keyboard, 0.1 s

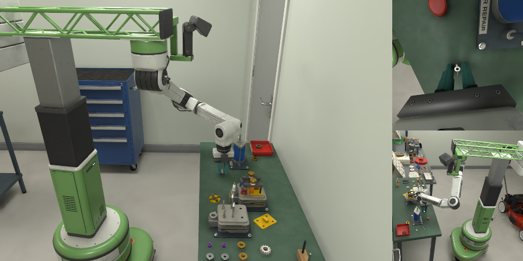R 130 793 1174, 0 100 0, 100 0 7, 22. Base. Camera 807, 0 44 90, 100 0 0

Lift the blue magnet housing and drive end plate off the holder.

> z6
